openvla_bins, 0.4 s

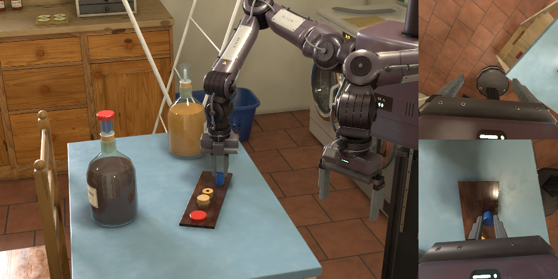R 33 99 1859, 2 91 42, 100 3 -10, 24. L 286 132 1249, 2 91 42, -70 -28 66, 110. Base. Camera 919, -2 -91 -42

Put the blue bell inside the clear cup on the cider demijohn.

124 69 110 128 128 128 46 128 128 128 128 128 128 255 128 128 128
